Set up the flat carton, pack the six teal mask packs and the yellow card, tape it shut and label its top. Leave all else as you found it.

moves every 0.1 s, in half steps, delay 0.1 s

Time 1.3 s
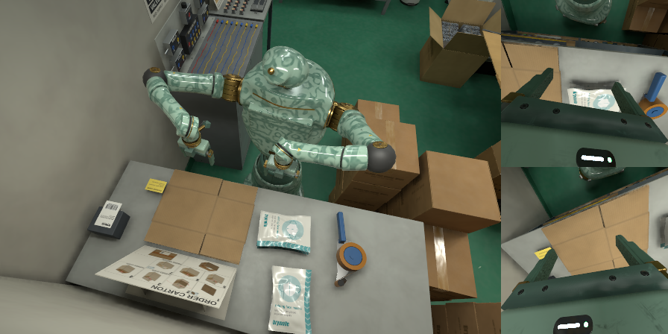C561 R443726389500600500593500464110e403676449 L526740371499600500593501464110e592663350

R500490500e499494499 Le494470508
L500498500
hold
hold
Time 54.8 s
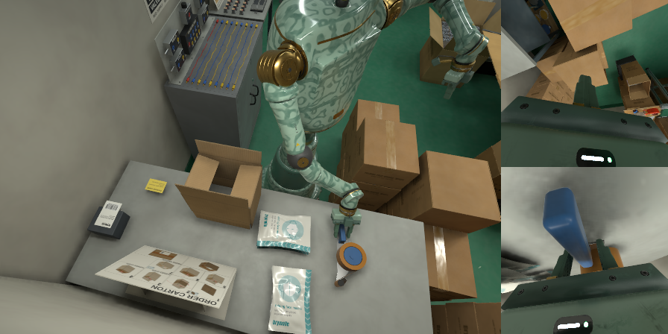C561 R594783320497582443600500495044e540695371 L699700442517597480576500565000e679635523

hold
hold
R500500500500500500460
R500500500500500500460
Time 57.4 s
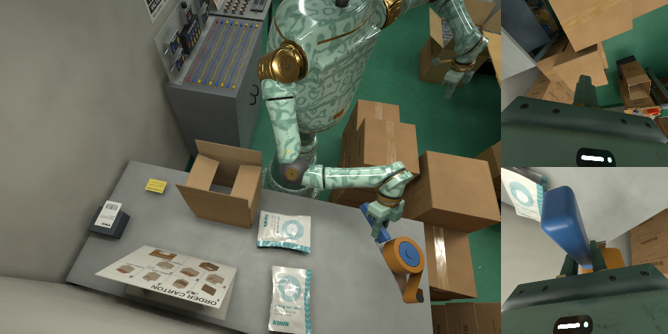C561 R597705303502584445585528545022e527679347 L699700442517597480576500565000e679635523

R442392484504478479500e418468471
R439392487507482473500e414464475
R438390488510482468500e411462481
R444396491509480466500
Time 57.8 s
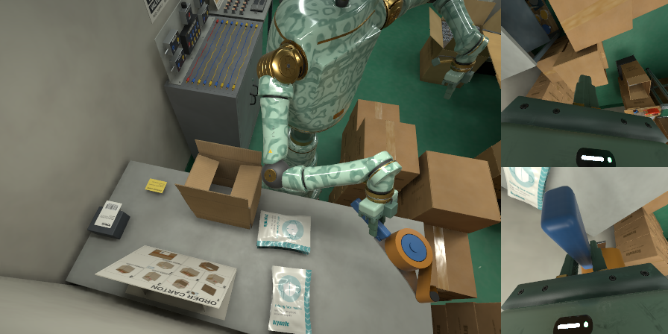C561 R587686301520585451579515559022e514673343 L699700442517597480576500565000e679635523

R463430494504488476500
hold
R500494500
hold
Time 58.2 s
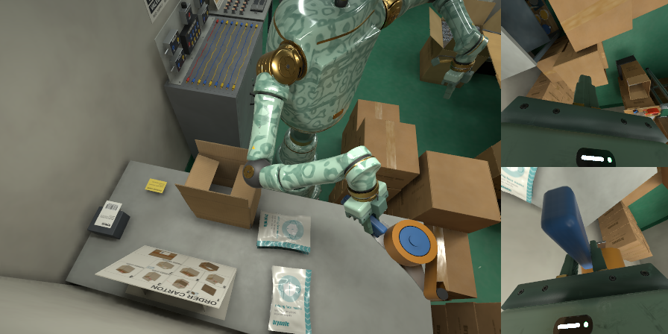C561 R579672300538582458574500567022e502668341 L699699442517597480576500565000e679635524

hold
B499499495
B497496486
B495493475
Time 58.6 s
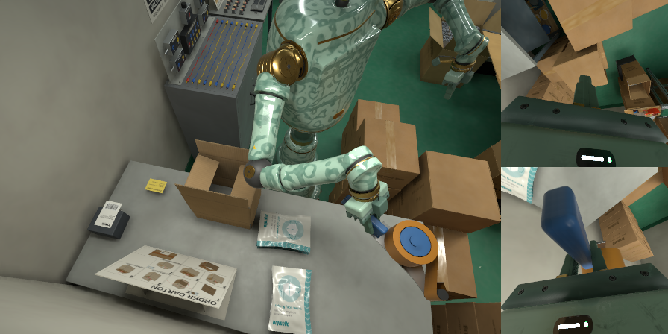C561 R578672300537583457575501566022e500668342 L699700441517597480577500564000e679635521

B493490465
R496498499 B490487455
B488484446
R497496503497500497500 B486482438
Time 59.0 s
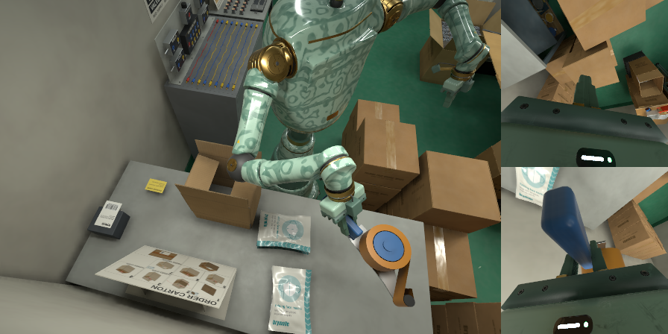C561 R560672298533583454581501559022e487668347 L693700428515597479582500557000e681635511

R497496503496500496500 L497498503 B485481431
B484479426
B482478422
B481477418
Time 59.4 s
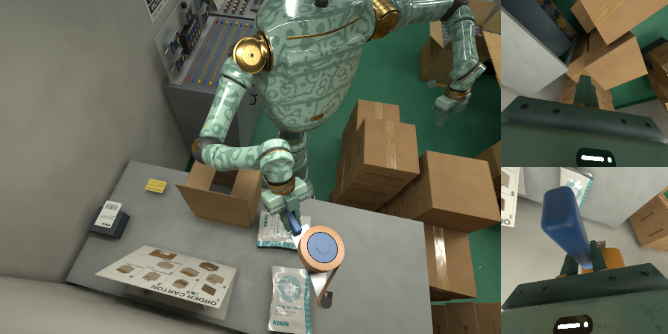C561 R520672302524582448591500542022e458669365 L676700403510597476592500539000e681635487

B481477416
B482477417
B482477418
B482478421
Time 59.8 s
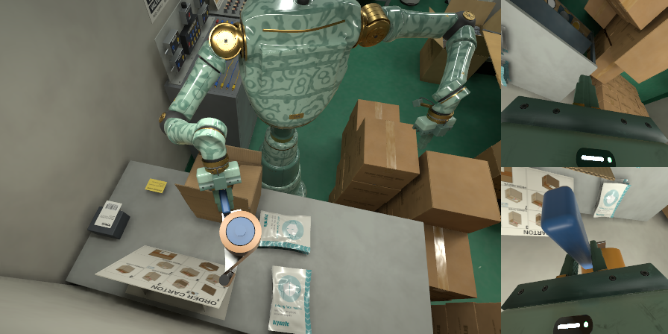C561 R474672317511582443598500519022e429669393 L650700378505597475599500516000e674635459

B483479425
B484480430
R503494503 B486482437
B488485445
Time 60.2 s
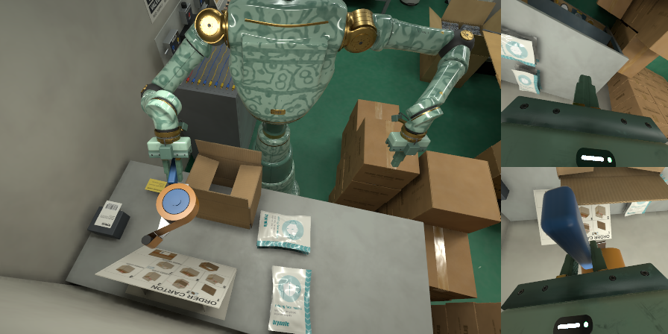C561 R435672341498582442600500497022e408669425 L621700362499597474600500494000e662635435

B490487454
B492489463
B495492473
B497495484
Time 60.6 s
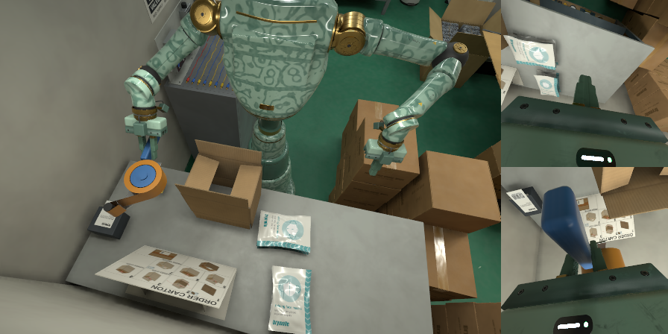C561 R413672361490582443598500482022e398669449 L599700354495597475598500479000e651635419

hold
hold
hold
hold
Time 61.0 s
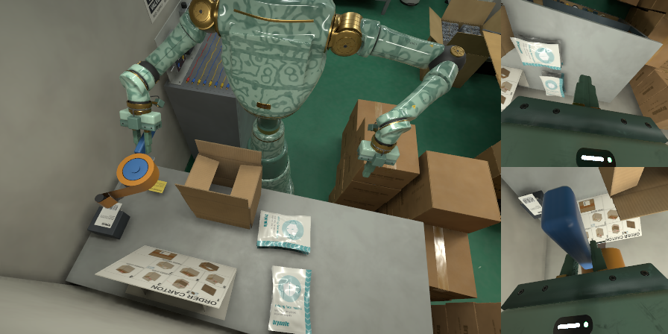C561 R411672364488582444598500480022e398669451 L597700353494597475597500478000e650635418

hold
R497540508
R496582513
R497606514
